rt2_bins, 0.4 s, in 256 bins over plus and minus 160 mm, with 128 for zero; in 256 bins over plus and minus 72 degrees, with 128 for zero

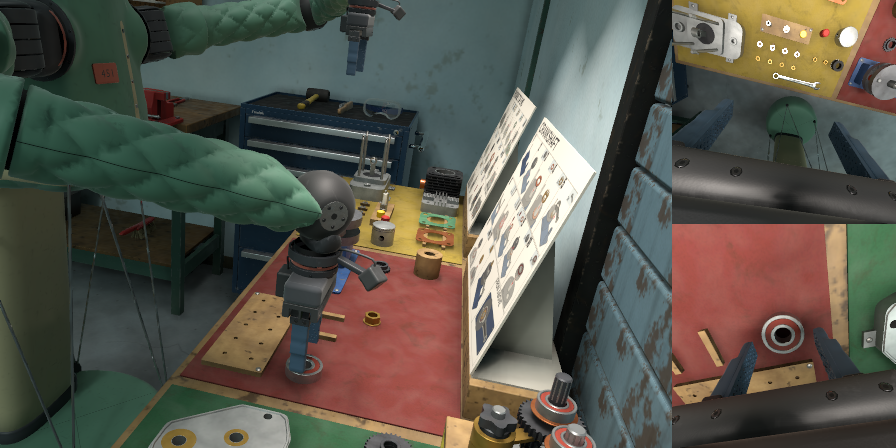R 719 -476 42, 0 0 -100, -1 -100 0, 66. L 634 223 362, 0 0 -100, 0 -100 0, 110. Base. Camera 847 -1135 475, -15 93 -35, 97 20 11

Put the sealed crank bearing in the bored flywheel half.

0 128 128 127 128 128 128 103 128 128 128 128 128 128 0 128 128 128
